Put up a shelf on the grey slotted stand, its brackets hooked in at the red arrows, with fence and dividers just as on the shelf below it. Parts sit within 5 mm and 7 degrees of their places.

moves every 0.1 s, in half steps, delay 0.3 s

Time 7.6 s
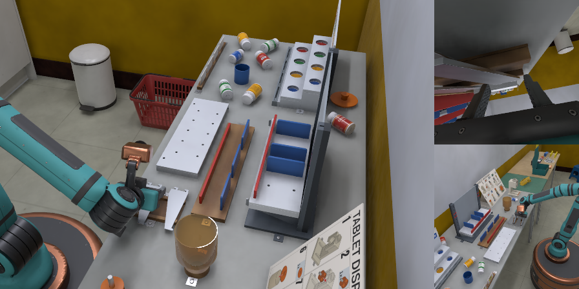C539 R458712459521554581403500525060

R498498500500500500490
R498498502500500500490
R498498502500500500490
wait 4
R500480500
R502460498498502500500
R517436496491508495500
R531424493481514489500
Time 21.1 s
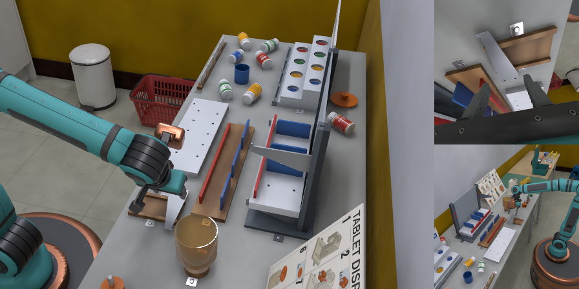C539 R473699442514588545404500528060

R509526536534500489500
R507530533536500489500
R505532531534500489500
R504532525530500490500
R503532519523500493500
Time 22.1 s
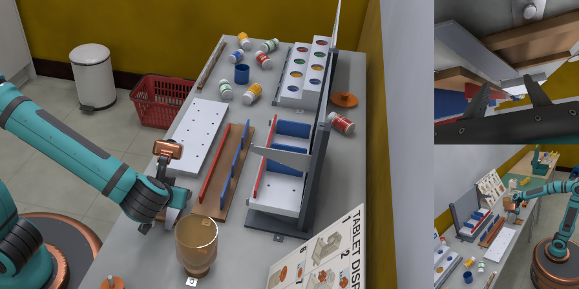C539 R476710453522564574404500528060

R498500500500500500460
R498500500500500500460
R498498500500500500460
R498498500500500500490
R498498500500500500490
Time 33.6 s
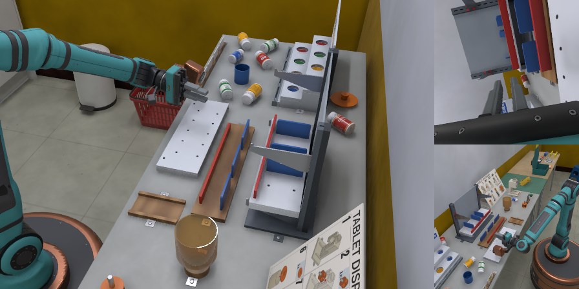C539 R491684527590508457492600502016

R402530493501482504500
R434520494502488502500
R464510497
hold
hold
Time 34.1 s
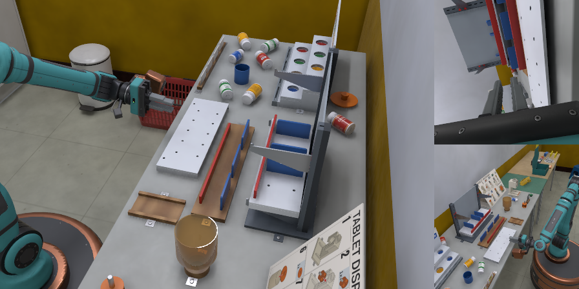C539 R466692525596511473489599503016

hold
R500512500
R504530501
R510552500
R514566498
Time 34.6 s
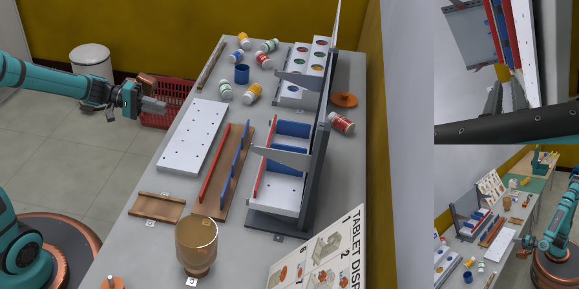C539 R462693525596512475488599503016

R521572495
R529572492
R542554488
R553534486
R553516486
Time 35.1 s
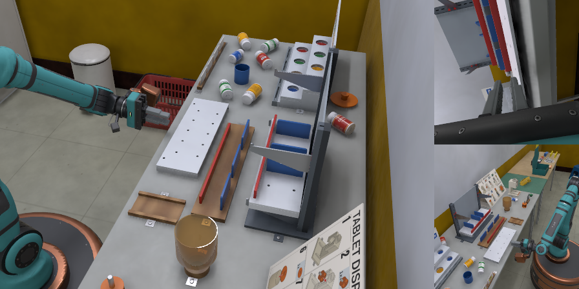C539 R465705525596512475488599503016

R544504486
R527496492499500494500
R513492496498498486484
R502494498495498481500
R498496500495498481500
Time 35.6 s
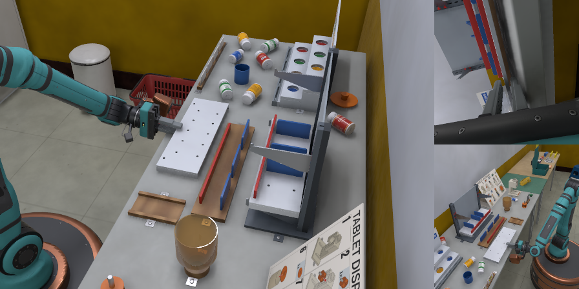C539 R475711522596512475489599503016

R496500499498500488500
R496498499499500494500
hold
hold
hold
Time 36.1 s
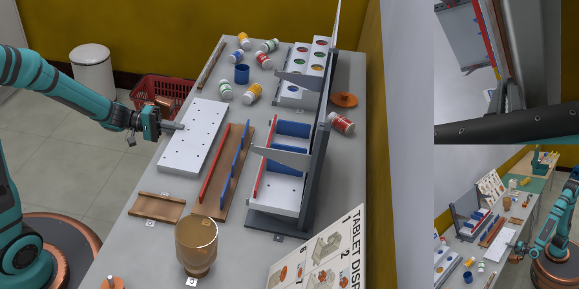C539 R476711522597501476499600500006

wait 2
R498476498
R498454498
R501418490
R505392482500498498500
R517374466
R529366454501496496500
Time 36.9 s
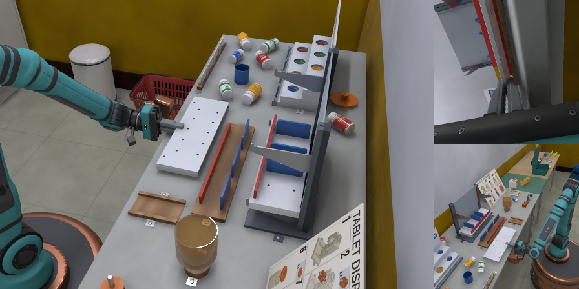C539 R476709522597501476499600500006

R545368442501498494500
R556372438
R562376435499500492500
R565378433
R565380433499498492500
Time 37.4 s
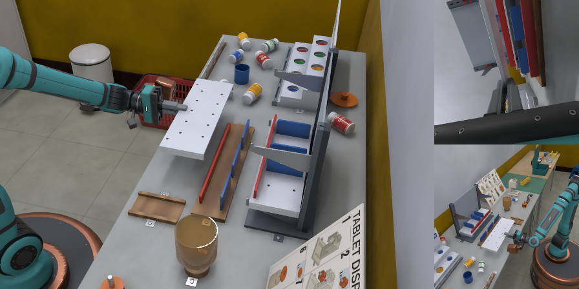C539 R480686516597501477499600500006

R567380431
R569382429
R571386428499500494500
R578396423499502496500
R585414418
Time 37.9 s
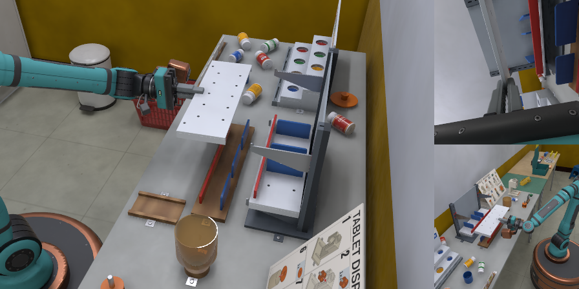C539 R494663503598498478502600500006

R598448416498504502500
R603480420499504504500
R596500438
R579506457
R548502477
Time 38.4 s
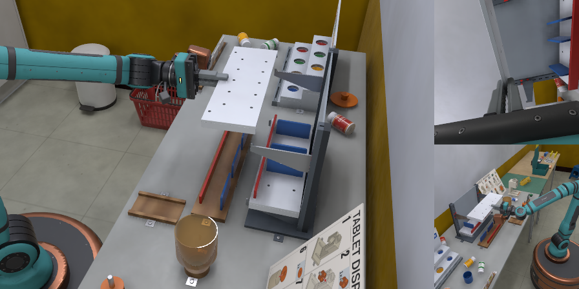C539 R510644488598497478503600500006

R524500489
hold
hold
hold
R513498494
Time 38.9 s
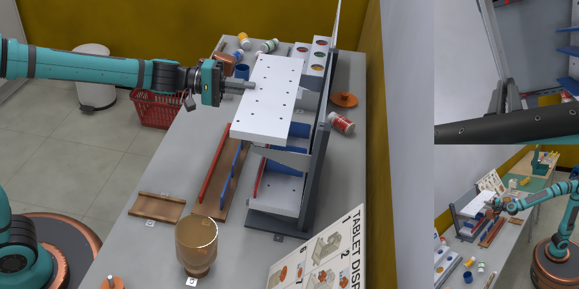C539 R525645479597499477501600500006

R530500490
R549504485
R557508484
R555516484
R549524485
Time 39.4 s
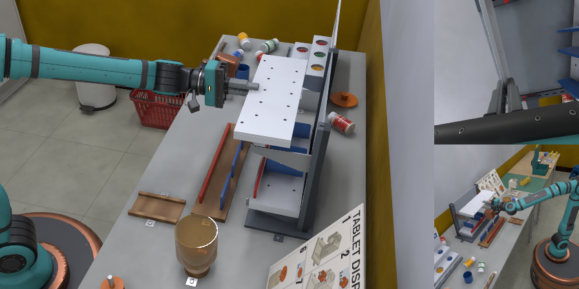C539 R528645478597499477501600500006

R532526489499500496500
R515526494
R503524496
R496522497500500498500
hold
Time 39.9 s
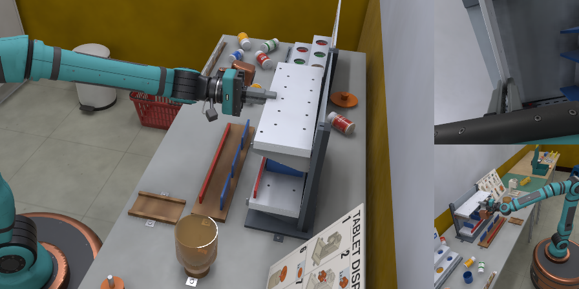C539 R538650476597499477501600499006

R498508500
R498500500
hold
hold
R498502500500500500514
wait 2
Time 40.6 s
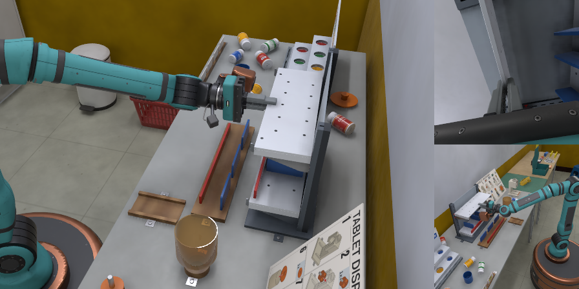C539 R538653476597498477502600499006

hold
R488496500
R469496505
R444500510500500502506
R419504514501502506500
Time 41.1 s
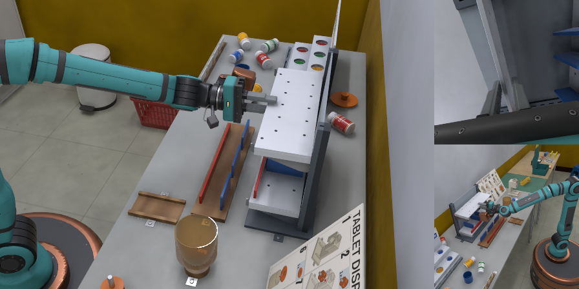C539 R539654476597498477502600499020

R413514511502504516500
R422528505503506531500
R442538495504508541500
R455544491505508547500
R463546488505508549500
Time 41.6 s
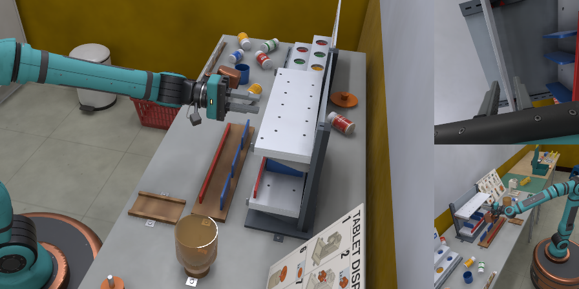C539 R527655478597503476497600500026

R463546488505508549500
R465544489505508549500
R465544489505508549500
R465544489504508551500
R468544487504508551500
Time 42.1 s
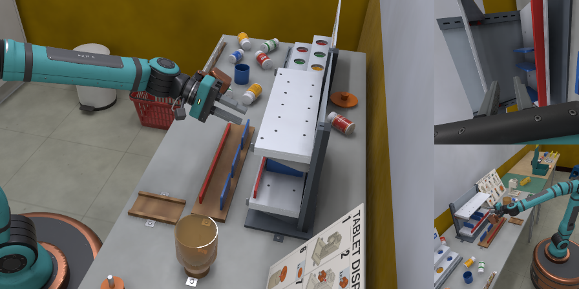C539 R518665476590533470466594503026

R468544487504508551500
R468544487505510549500
R466544487503510549500
R466542487503510549500
R464542486505508549500
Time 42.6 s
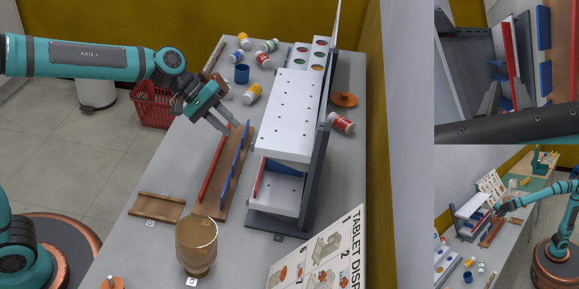C539 R512674473571562467437577508026

R463540488505508549500
R464540486505510549500
R463538488505510549500
R463536488504510551500
R463536488502508551500
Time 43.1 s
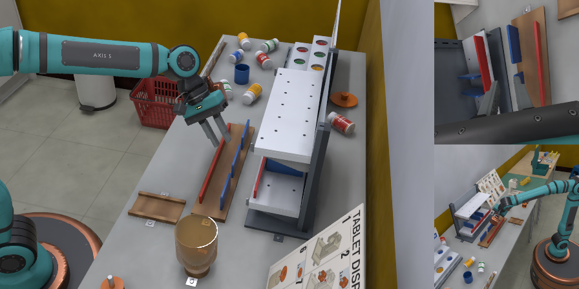C539 R505683471545583466415551514026

R464534486503508549500
R464534486503510547500
R465528489504510543500
R473522492503508535500
R481514493502504525500
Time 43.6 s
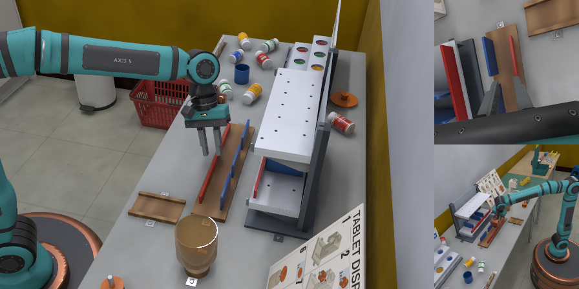C539 R499691469512593466404520520026

R488508496
hold
hold
hold
hold
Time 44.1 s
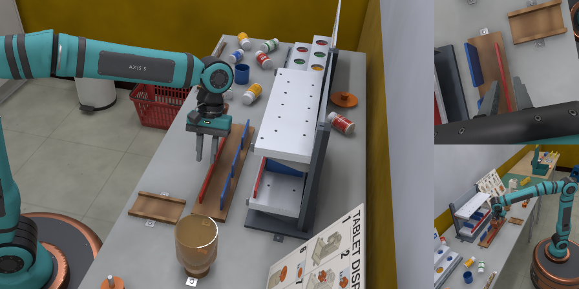C539 R495695467492594467403500524026

R506502517504500499500
R515508537512502498500
R525520560523502495500
R531528575531500493500
R529534575536500489500
R524538566538500490500
R518542545534502489500
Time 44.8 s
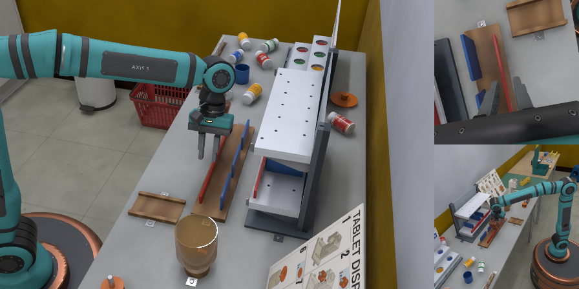C539 R496696472492596472403500525026

R510546528529502492500
R504546515521500493500
R499542506
R498528502
R498514500
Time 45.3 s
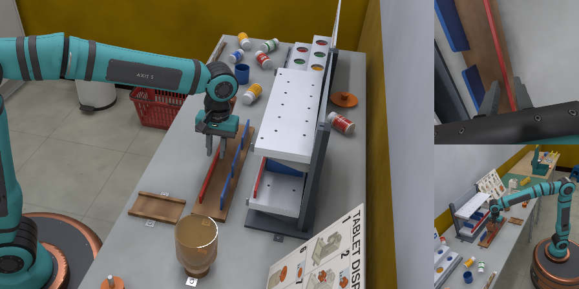C539 R502705484498600495403500525026

R498504500500500500500
R498498498500500500474
R498498498
hold
hold
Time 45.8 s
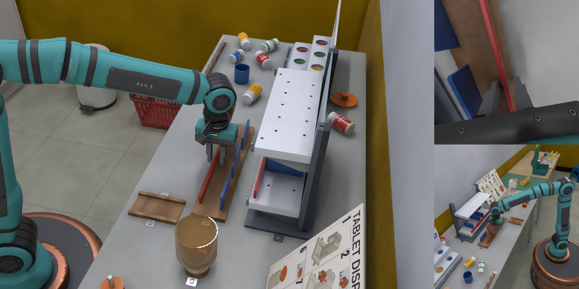C539 R502711485500600500403500525026

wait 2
R498480500
R498460500
R500428498
R505404497
R515382496
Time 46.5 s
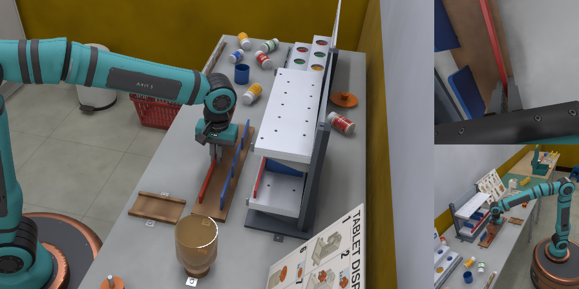C539 R502711485500600500403500525006

R523370493500500498500
R531362493500498498500
R536360489
R542362488
R551364485
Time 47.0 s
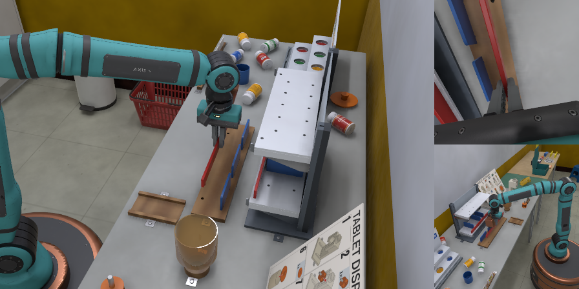C539 R504692485500600500403500525006

R559368485
R565372481
R572378478498502500500
R578384477
R589402473
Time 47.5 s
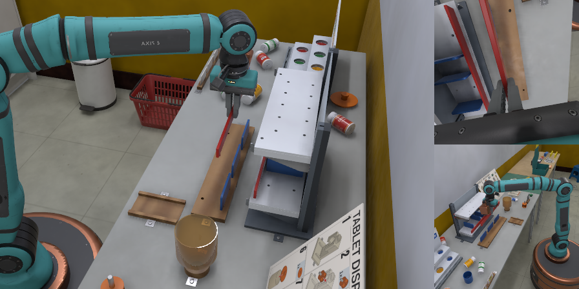C539 R513665482501600500403501524006

R591426471
R573470474
R547508483
R519522493
hold
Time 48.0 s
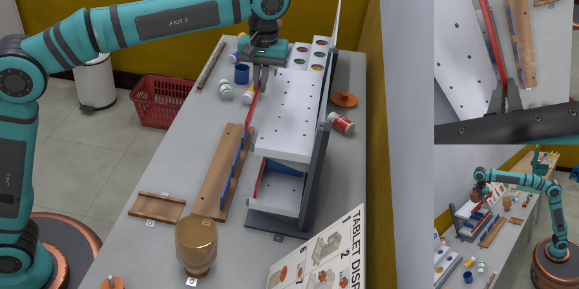C539 R530644478501600500403501524006

R500504498
hold
R498498498
hold
R498502498
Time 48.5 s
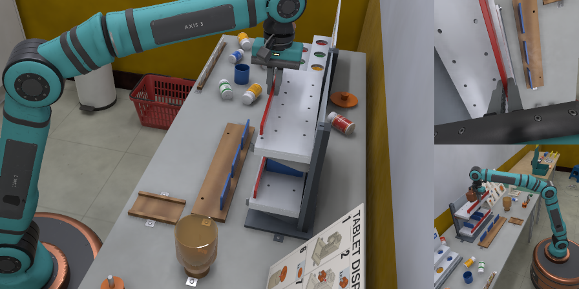C539 R536646476501600500403501524006

R498506498
R498512498
R496514497
R496516497
R496516499
R498514500
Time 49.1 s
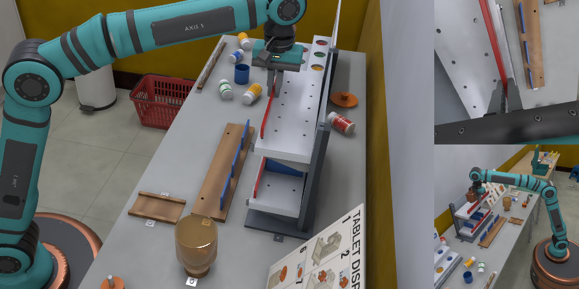C539 R536647476501600500403501524006

R498512500
R498508498
hold
hold
hold
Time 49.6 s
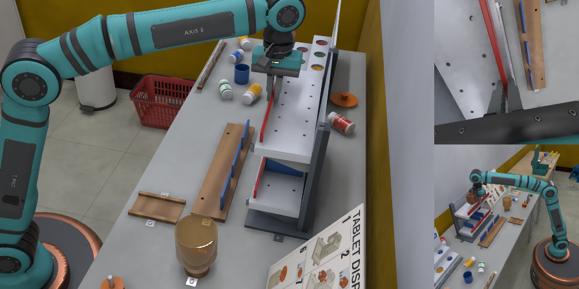C539 R536651476501600499403501524006

R498498500500500500516
hold
hold
hold
R496494499
R496480499
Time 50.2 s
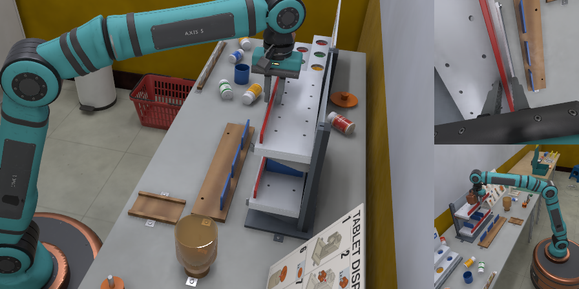C539 R536651476501600500403501524022

R494460501500500498504
R482434509
R468424524505500497500
R445450546509500493500
R428492564514498490500
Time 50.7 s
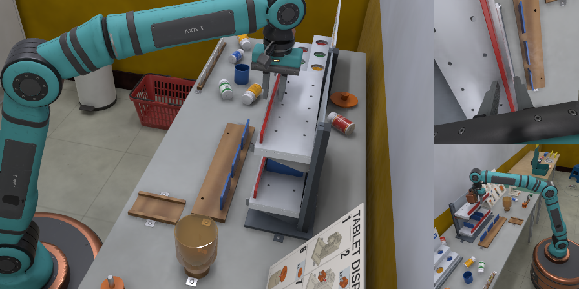C539 R536648476501600500403501524026

R426542574518498491500
R434576575518498491500
R451600572520498491500
R459612569518498491500
R462614563518498491500
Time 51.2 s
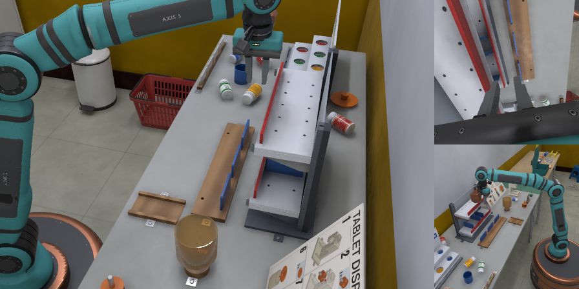C539 R525644487506600507403504524026

R464614563518498491500
R468614562518498491500
R477616561518498491500
R491614559517498492500
R510608554517500494500
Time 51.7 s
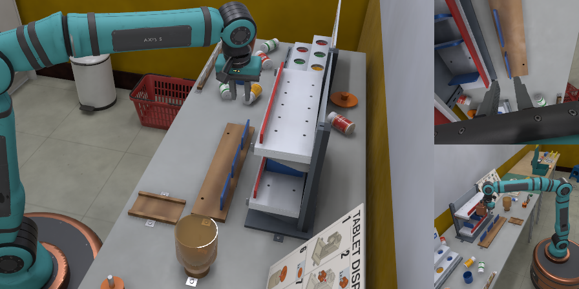C539 R517667500512598519403507523026

R520590543515502496500
R524566532510502498500
R515536518
hold
R500504502502500500500
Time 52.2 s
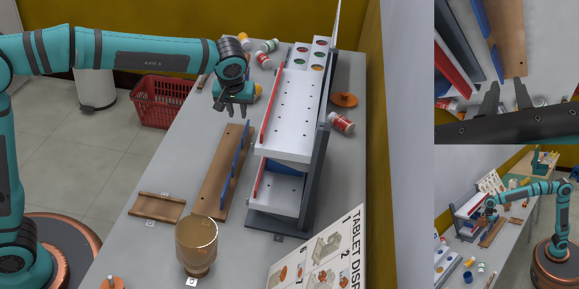C539 R518689511516594529403509524026

hold
R498498500
hold
hold
R507510497
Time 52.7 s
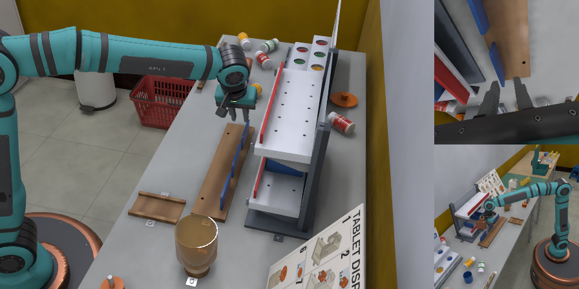C539 R519693513516594531403508524026

R517526496
R521548495
R519560497
R511558496
R505546497
R501530496
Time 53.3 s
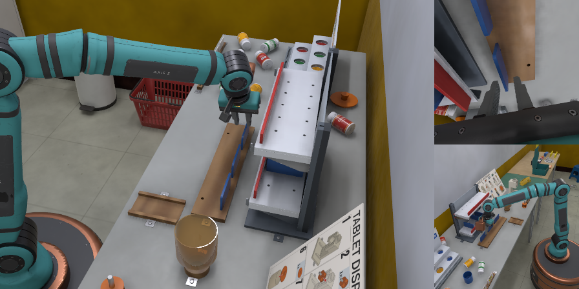C539 R522698513516594531403508525026

hold
hold
R498498500500500498474
R498496500
hold
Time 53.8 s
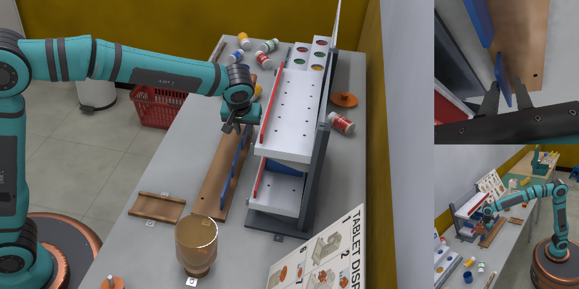C539 R523706512516594531403508525026

hold
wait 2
R496480499
R494460501500502500500
R485430504500506500500
R477406507500512498500
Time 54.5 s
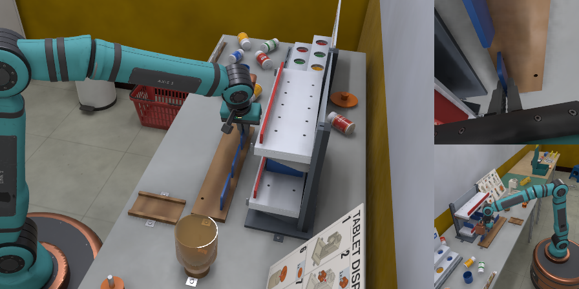C539 R523706513517594531403509525005

R466386511500522498500
R461374514503532496500
R468370509503540496500
R483374504504546499500
R501378496504548499500
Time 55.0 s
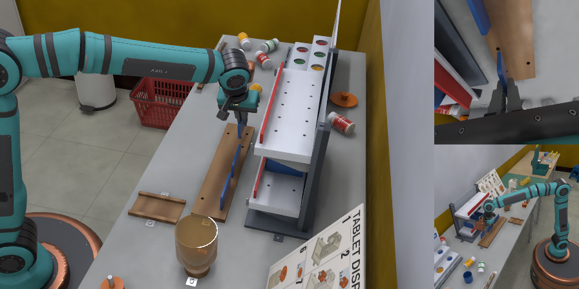C539 R521693514519594530405509530005

R512384490506550501500
R518386487506550501500
R520386485506550501500
R522388485504550501500
R522392487504550501500
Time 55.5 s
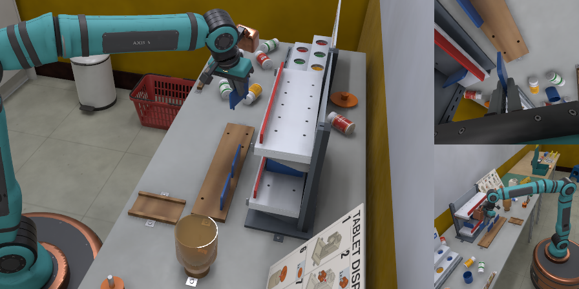C539 R518669514528593525419509557005

R524396485504550501500
R529402484504550503500
R535410481504550503500
R543420480504550503500
R556430476504550501500
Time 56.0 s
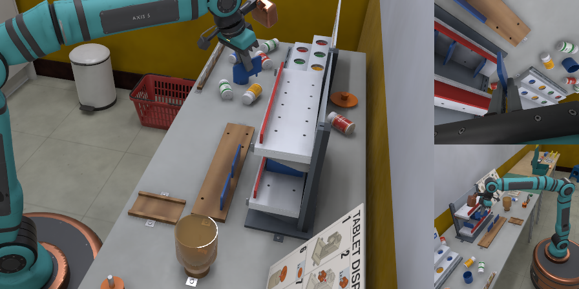C539 R523647512534592517443506582005

R569444472504548501500
R581460470504548501500
R590474467502550500500
R592492467502550500500
R590506467502550502500
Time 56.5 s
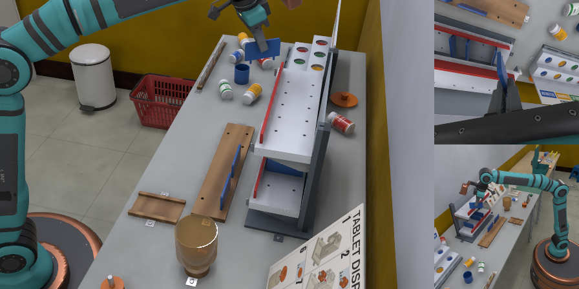C539 R533632508537593508475502597005

R579526469502548502500
R567544472502546502500
R543556480500534502500
R524556487500522500500
R509540495
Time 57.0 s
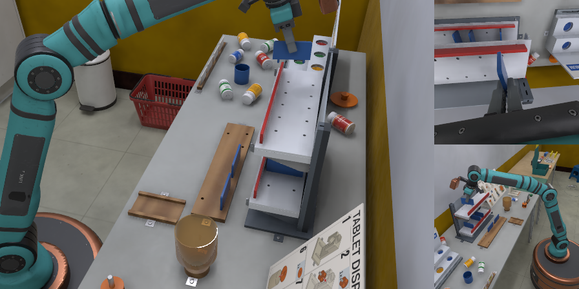C539 R551630502536593497509500600005

R500520498
hold
hold
hold
hold
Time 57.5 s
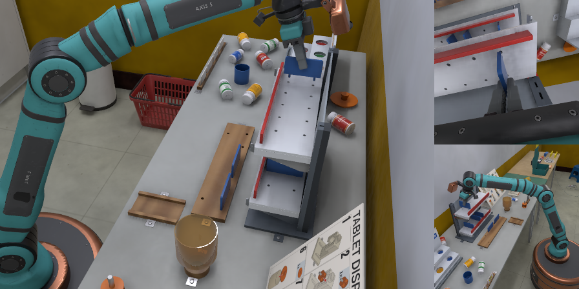C539 R557640499535593491525500597005

R496502499
R496508499
R496514499
R496514499
R496516499
R496516497
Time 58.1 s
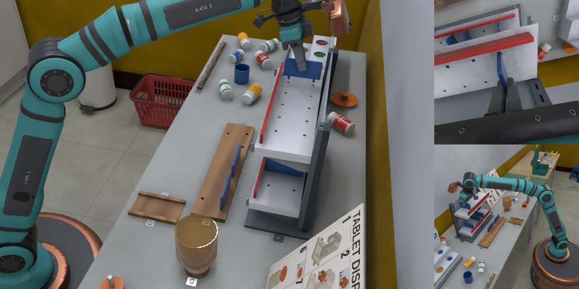C539 R557642499535593491525500597005

R498514498
R498510498
hold
hold
R496498499
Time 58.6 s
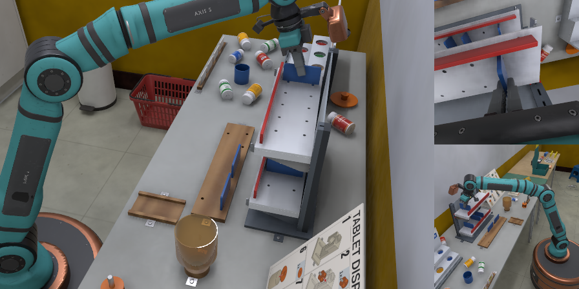C539 R557645499535593491525500597005

hold
hold
R496496499500500500517
hold
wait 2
R498486498
